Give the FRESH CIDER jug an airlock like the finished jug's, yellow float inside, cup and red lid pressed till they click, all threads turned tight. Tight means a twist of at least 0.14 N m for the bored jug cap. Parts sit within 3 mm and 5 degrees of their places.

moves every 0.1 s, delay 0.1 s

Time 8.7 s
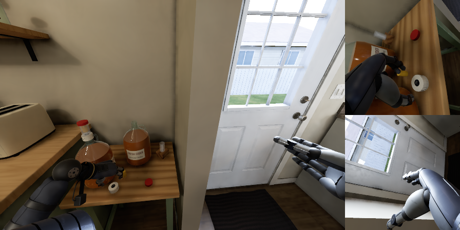C524 R574548310459499591586533539096t515488623i521606624m504606625r487607622l472604602e608609238 L425632344480594527419500441060t515491624i524416625m506416625r490460567l478461560e395617250

hold
hold
L501510501501501500500
L501520502
L499522502
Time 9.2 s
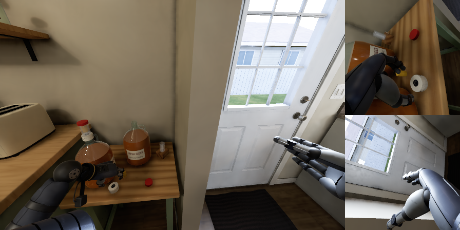C524 R574548310459499591586533539096t515488623i521606624m504606625r487607622l472604602e608609238 L426633344480594527419500441060t515491624i524416625m506416625r490460567l478461560e396618249

L499521502
L499518502
L499515501
L499508500
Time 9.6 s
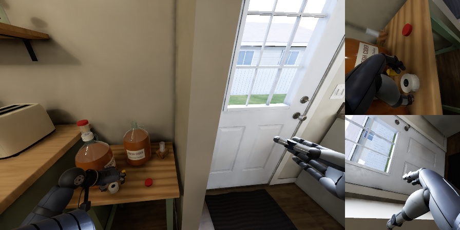C524 R574548310459499591586533539096t515488623i521606624m504606625r487607622l472604602e608609238 L426643345480594528419500442060t515491624i524416625m506416625r490460567l478461560e399620247

L500502500
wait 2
Lt500495500i500504500m500504500
Li500505500m500505500
Lt500495500i500505500m501505500
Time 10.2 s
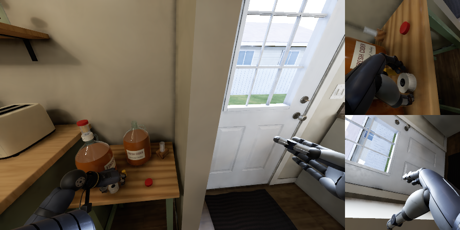C524 R574548310459499591586533539096t515488623i521606624m504606625r487607622l472604602e608609238 L425646346480594528419500442059t515490624i524416625m506416625r490460567l478461560e399621246

Lt500496500i500505500m501505500
Lt500496500i500505500m500505500
Lt500496500i500505500m500505500
Lt500496500i500505500m500505500
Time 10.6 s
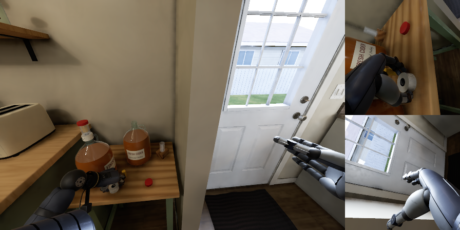C524 R574548310459499591586533539096t515488623i521606624m504606625r487607622l472604602e608609238 L425646346480594528419500442046t515485624i524423625m507423625r490460567l478461560e399621246

Lt500496500i500505500m500505500
Lt500501500i499500500m500505500
Lt500499500i500501500m500501500
Lt500490498i500504499m500503498r500500498l501500499
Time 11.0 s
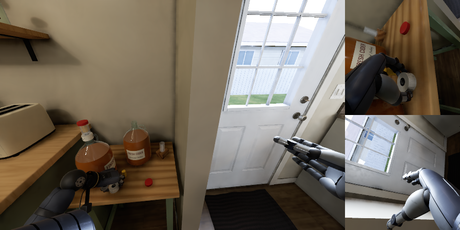C524 R574548310459499591586533539096t515488623i521606624m504606625r487607622l472604602e608609238 L425646346480594528419500442041t515483625i524427626m506428626r490460567l478461560e399621246

Lt501481496i499509498m500506497r500500497l501500497
L500498500t502477495i499511498m499509497
L502487502500499500500m499510497r500500497l501500497
L504474504501498499500i499512498m500511497r500500497l501500497
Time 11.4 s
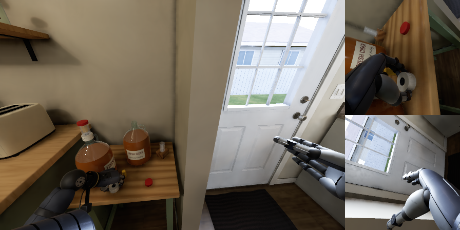C524 R574548310459499591586533539096t515488623i521606624m504606625r487607622l472604602e608609238 L425646346480594528419500442038t515481624i524427625m506428625r490460564l479461558e399621246

L508466508501493497500r500500497
L511463511501488495500m500510497r500500497l500500498
L511467512502485493500r500500497l500500498
L511473512502484492500
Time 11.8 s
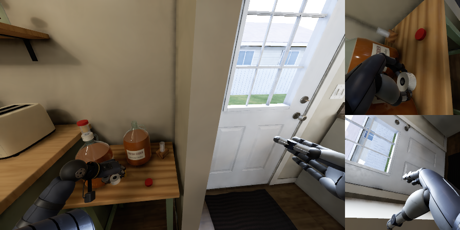C524 R574548310459499591586533539096t515488623i521606624m504606625r487607622l472604602e608609238 L429632349481594527425505434037t515481624i524428626m506429625r490460561l479461554e397620254

L511476512502484492500t502478495r500499498l500499498e507508523
L511477511502484493500
L511476511502484493500
L511476512502484493500r499499499l500499499
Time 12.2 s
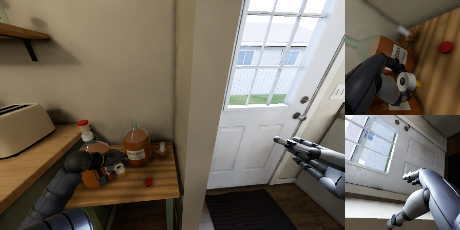C524 R574548310459499591586533539096t515488623i521606624m504606625r487607622l472604602e608609238 L434621354486595526445515418037t515481624i524428626m506429625r491460558l479460552e399623264

L511475513502483493500
L511474514501483493500
L511473516500483494500r500499499l500499499
L510471518500483495500
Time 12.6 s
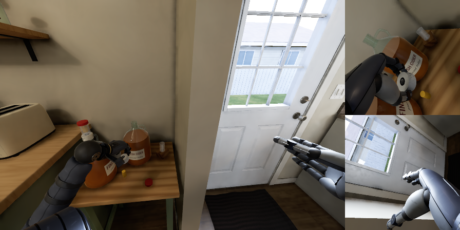C524 R574548310459499591586533539096t515488623i521606624m504606625r487607622l472604602e608609238 L439609360490596526470521407037t515481624i524428626m506429625r490459557l478459551e400622279

L509469521499483496500
L509467524498483498500i498512497r500498499
L507465527497483500500
L505465528496484502500
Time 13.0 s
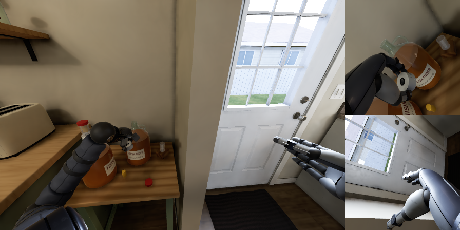C524 R574548310459499591586533539096t515488623i521606624m504606625r487607622l472604602e608609238 L443596369489597521496521402037t515481624i524428626m506429625r490458556l478458551e398608301

L503474521497488502500
L500485512498494501500
L501491508498497501500e494470505
L500492508498497501500e492463502
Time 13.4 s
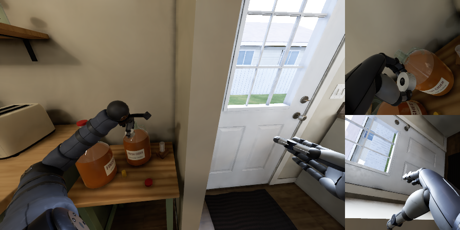C524 R574548310459499591586534539096t515488623i521606624m504606625r487607622l472604602e608609238 L443585378483598514514516402037t515481624i524428625m506429625r490457556l478458550e395585315

L494492508498496501500e489455496
L495491508498496501500
Re500499500 L503490508498498501500e497443496
L505490508499498501500e505458501
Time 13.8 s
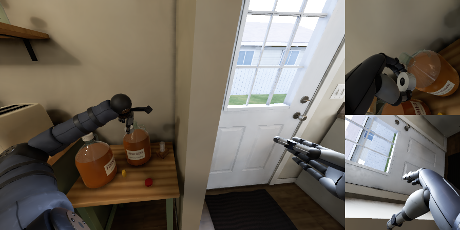C525 R574548310459499591586533539096t515488623i521606624m504606625r487607622l472604602e608609237 L442582381480598509519513403037t515481624i524428625m506429625r490457556l478458550e391563313

L505488514497496502500e512454505
L501476525494491504500e526436509
L500467532492488506500e541432513
L501465533493488506500
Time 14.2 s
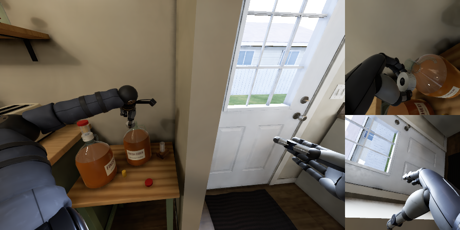C525 R574548310459499591586533539096t515488623i521606624m504606625r487607622l472604602e608609237 L443575388476597501527508404037t515481624i524428625m506429625r490457556l478458550e397540315

L501471529494490505500
L499484521495493503500
L498497513497495502500
L499507506
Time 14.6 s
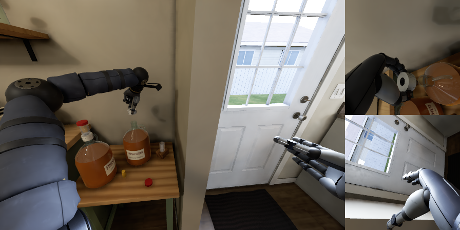C524 R574548310459499591586534539096t515488623i521606624m504606625r487607622l472604602e607609238 L443563400470595488540501408037t515481624i524428625m506429625r490457556l478458550e415522322

L500512501
L499508500
L499502500
hold
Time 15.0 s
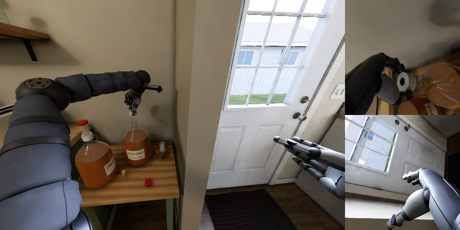C524 R574548310459499591586533539096t515488623i521606624m504606625r487607622l472604602e608609238 L443566402469594485543500410037t515481624i524428625m506429625r490457556l478458550e417523323

hold
hold
L500510499
L500519498
L499521498
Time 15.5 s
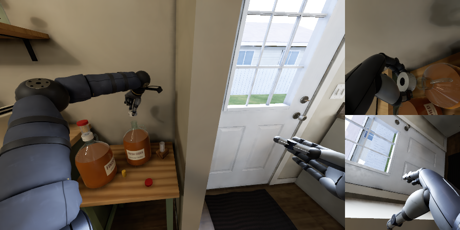C524 R574548310459499591586533539096t515488623i521606624m504606625r487607622l472604602e608609238 L443566402469594486543500410037t515481624i524428625m506429625r490457556l478458550e417523323

L499519498
L500516499
L500512499
L500510499
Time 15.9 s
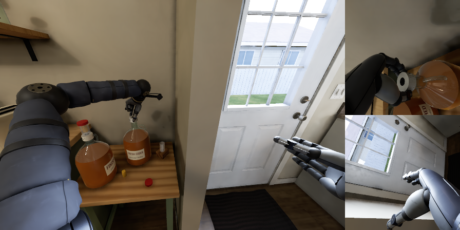C524 R574548310459499591586533539096t515488623i521606624m504606625r487607622l472604602e608609237 L442576401469594485543500410037t515481624i524428625m506429625r490457556l478458550e415526324

L500509500
L500505500
Lt503478495i498512497m500509498
hold
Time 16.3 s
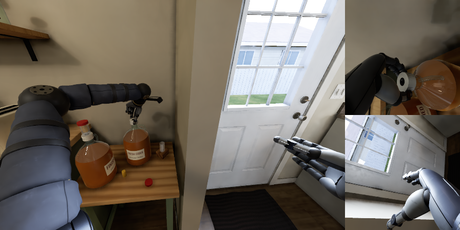C524 R574548310459499591586533539096t515488623i521606624m504606625r487607622l472604602e608609238 L442580401469594486543500410037t515481624i524428625m506429625r490457556l478458550e415527325

hold
L500501499500508500500
L500501499500516500500
L500501499499519500500t502479495
L500502499499519500500
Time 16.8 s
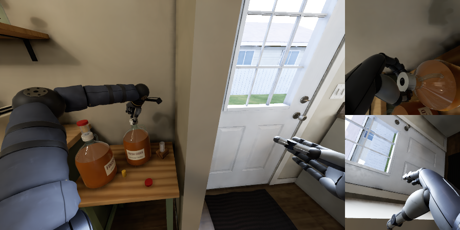C524 R574548310459499591586533539096t515488623i521606624m504606625r487607622l472604602e608609238 L442580401467594490532501405037t516481624i523428625m506429625r490457556l478458550e411529323

L500501499500519500500
L500501498500520500500
L500502498500520500500
L500501499500519500500
